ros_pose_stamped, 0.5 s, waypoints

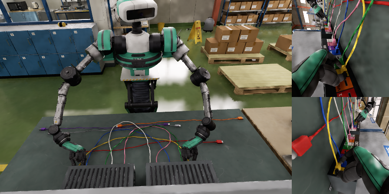R 626 -320 43, 73 9 -68, -9 100 3, 5, tips 15 34 124, 16 63 125, 7 45 62, -11 43 56, -22 42 51. L 633 245 47, 71 -3 -71, 1 100 -3, 6, tips 19 -32 124, 15 -62 126, 7 -45 63, -10 -43 56, -22 -42 51. Base. Camera 1079 38 795, -81 0 -59, 2 100 -3
right_pose: {position: {x: 0.6255, y: -0.3198, z: 0.0428}, orientation: {x: -0.035, y: 0.916, z: 0.033, w: 0.398}}
right_gripper: {position: 0.0054}
right_thumb: {thumb_x: 0.0154, thumb_y: 0.0336, thumb_z: 0.1240}
right_index: {index_x: 0.0163, index_y: 0.0627, index_z: 0.1254}
right_middle: {middle_x: 0.0067, middle_y: 0.0453, middle_z: 0.0621}
right_ring: {ring_x: -0.0105, ring_y: 0.0433, ring_z: 0.0556}
right_little: {little_x: -0.0219, little_y: 0.0417, little_z: 0.0505}
left_pose: {position: {x: 0.6329, y: 0.2451, z: 0.0467}, orientation: {x: -0.002, y: 0.923, z: -0.017, w: 0.383}}
left_gripper: {position: 0.0065}
left_thumb: {thumb_x: 0.0188, thumb_y: -0.0320, thumb_z: 0.1239}
left_index: {index_x: 0.0152, index_y: -0.0622, index_z: 0.1256}
left_middle: {middle_x: 0.0067, middle_y: -0.0447, middle_z: 0.0625}
left_ring: {ring_x: -0.0100, ring_y: -0.0429, ring_z: 0.0556}
left_little: {little_x: -0.0221, little_y: -0.0422, little_z: 0.0509}
base: {forward: 0.0000, left: 0.0000, turn_left: 0.000}

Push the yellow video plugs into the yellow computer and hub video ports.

right_pose: {position: {x: 0.6328, y: -0.3199, z: 0.0449}, orientation: {x: -0.039, y: 0.916, z: 0.034, w: 0.398}}
right_gripper: {position: 0.0000}
right_thumb: {thumb_x: 0.0184, thumb_y: 0.0685, thumb_z: 0.1070}
right_index: {index_x: 0.0221, index_y: 0.0268, index_z: 0.1064}
right_ring: {ring_x: -0.0108, ring_y: 0.0437, ring_z: 0.0553}
right_little: {little_x: -0.0213, little_y: 0.0412, little_z: 0.0512}
left_pose: {position: {x: 0.6324, y: 0.2452, z: 0.0464}, orientation: {x: -0.002, y: 0.924, z: -0.018, w: 0.383}}
left_gripper: {position: 0.0000}
left_thumb: {thumb_x: 0.0233, thumb_y: -0.0488, thumb_z: 0.1180}
left_index: {index_x: 0.0183, index_y: -0.0447, index_z: 0.1195}
left_middle: {middle_x: 0.0066, middle_y: -0.0447, middle_z: 0.0630}
left_ring: {ring_x: -0.0100, ring_y: -0.0430, ring_z: 0.0553}
left_little: {little_x: -0.0215, little_y: -0.0418, little_z: 0.0511}
